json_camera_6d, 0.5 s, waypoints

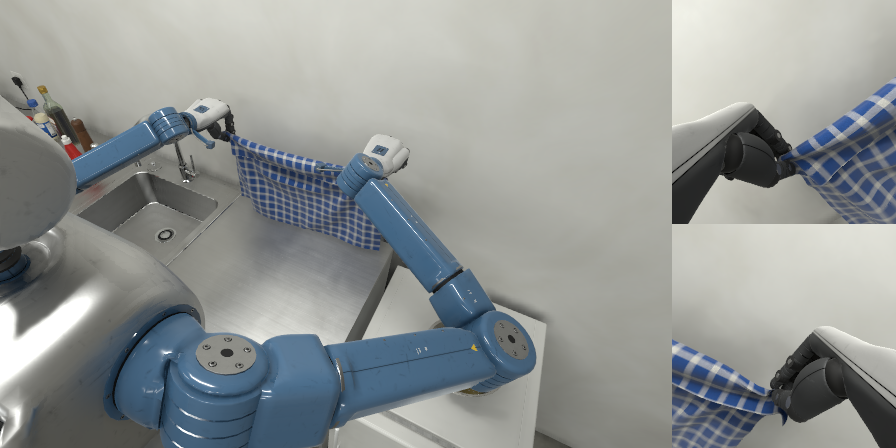R 131 -155 1098, 19 28 94, 40 -90 19, 0, tips 21 49 175, 33 65 176, 9 66 177, -15 61 80, -31 59 72. L -372 -310 1294, 8 26 96, -40 89 -21, 0, tips 21 -54 178, 33 -71 178, 12 -73 178, -14 -61 79, -31 -59 72. Camera 1149, 3 -69 -72
{"right": {"position": [0.131, -0.155, 1.098], "rotation": [-0.895, -0.344, 0.283, 0.403, -0.896, 0.185], "gripper": 0.000, "thumb": [0.021, 0.049, 0.175], "index": [0.033, 0.065, 0.176], "middle": [0.009, 0.066, 0.177], "ring": [-0.015, 0.061, 0.080], "little": [-0.031, 0.059, 0.072]}, "left": {"position": [-0.372, -0.310, 1.294], "rotation": [0.912, 0.371, -0.175, -0.402, 0.892, -0.206], "gripper": 0.000, "thumb": [0.021, -0.054, 0.178], "index": [0.033, -0.071, 0.178], "middle": [0.012, -0.073, 0.178], "ring": [-0.014, -0.061, 0.079], "little": [-0.031, -0.059, 0.072]}}

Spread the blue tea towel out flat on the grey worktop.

{"right": {"position": [0.089, -0.064, 1.091], "rotation": [-0.896, -0.342, 0.284, 0.416, -0.871, 0.261], "gripper": 0.000, "thumb": [0.024, 0.076, 0.165], "index": [0.029, 0.054, 0.171], "middle": [0.007, 0.054, 0.169], "ring": [-0.015, 0.062, 0.079], "little": [-0.030, 0.059, 0.073]}, "left": {"position": [-0.404, -0.226, 1.281], "rotation": [0.903, 0.363, -0.228, -0.418, 0.865, -0.277], "gripper": 0.000, "thumb": [0.025, -0.093, 0.161], "index": [0.028, -0.053, 0.171], "middle": [0.007, -0.056, 0.168], "ring": [-0.014, -0.060, 0.080], "little": [-0.030, -0.059, 0.073]}}
